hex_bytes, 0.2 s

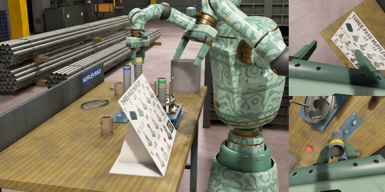R -35 326 1751, -1 100 0, -79 -1 -62, 39. L 136 214 1174, -46 85 -24, -45 0 89, 110. Base. Camera 602, 0 28 96, 100 1 0

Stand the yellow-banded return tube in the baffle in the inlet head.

92E6AB6887FD7FB67DB12800800800800800800000800800800
